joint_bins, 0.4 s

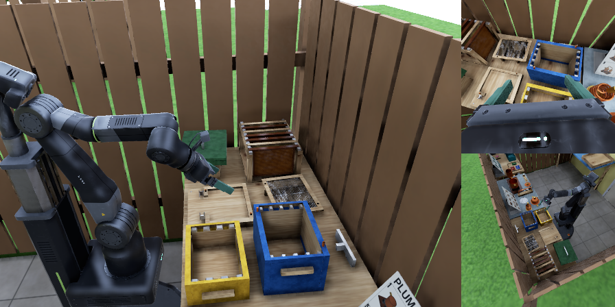R joints 7 -12 99 24 54 143, 424 -31 355, 67 25 -70, 37 -93 2, 110. Torso joints 295. Base. Camera 447 -855 948, 1 85 -52, 100 -2 -3

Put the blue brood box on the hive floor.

125 167 100 118 164 65 255 128 128 128 128
